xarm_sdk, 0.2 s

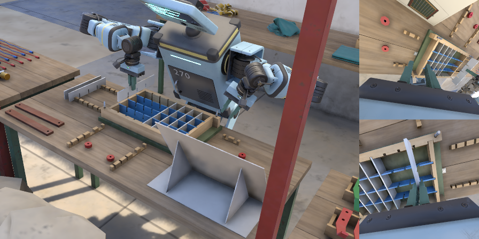R 354 -164 145, 0 -1 -100, -1 -100 1, 4. L 369 347 209, 0 -43 -90, 19 -88 43, 30. Base. Camera 1591 933 960, -72 -47 -51, -58 81 5
right.set_servo_cartesian([353.8, -163.8, 145.0, 179.6, 0.2, -0.4])
right.set_gripper_position(30)
left.set_servo_cartesian([369.4, 347.5, 208.5, 154.7, 4.7, 10.2])
left.set_gripper_position(235)
base.move(0.0, 0.0, 0.0)

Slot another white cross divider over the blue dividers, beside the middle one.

right.set_servo_cartesian([354.4, -124.3, 141.9, 180.0, 0.2, -0.3])
right.set_gripper_position(0)
left.set_servo_cartesian([369.4, 347.5, 207.9, 154.7, 4.8, 10.2])
base.move(0.0, -0.1, 0.0)
